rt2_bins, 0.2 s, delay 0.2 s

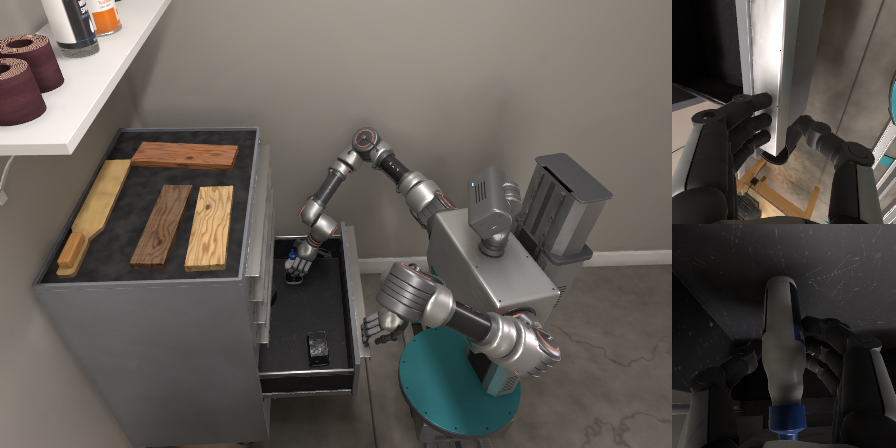R 500 -488 449, 49 -10 -87, 21 98 0, 40, tips 0 -29 145, 23 26 146, 0 28 146, -23 26 146. L 346 -31 560, 51 -11 -85, -83 18 -52, 26, tips 0 23 143, 23 -21 146, 0 -21 146, -23 -21 146. Base. Camera 702 728 1770, -21 -71 -67, -96 27 2

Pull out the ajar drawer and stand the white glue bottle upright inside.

0 128 128 128 128 128 128 128 128 121 128 128 135 128 128 135 128 128 135 128 130 127 129 128 127 128 196 128 128 128 128 128 128 128 128 128 128 128 128 128 128 128
